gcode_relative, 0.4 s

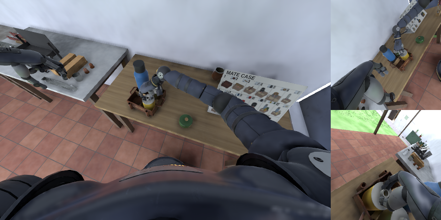R 546 72 127, 1 1 -100, 11 99 1, 22, tips 15 26 124, 24 62 125, 6 66 125, -10 43 56, -22 42 51. L 455 389 400, 0 -1 -100, -64 77 -1, 56, tips 15 -11 125, 24 -82 125, 6 -82 125, -10 -40 66, -21 -40 59. Base. Head -5 60. Camera 117 -5 705, 50 -4 -87, -9 -100 0

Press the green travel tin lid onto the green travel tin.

T1 G91 G1 X0.0 Y0.0 Z0.0 A0.0 B0.0 C0.0 S40.5
T1 M100 (thumb) -0.1 -5.9 0.0
T1 M100 (index) 0.0 10.8 0.0
T1 M100 (middle) 0.0 6.4 0.0
T1 M100 (ring) 0.2 -2.0 5.8
T1 M100 (little) 0.1 -1.7 4.2
T2 G91 G1 X0.0 Y0.0 Z0.0 A0.0 B0.0 C0.0 S56.2
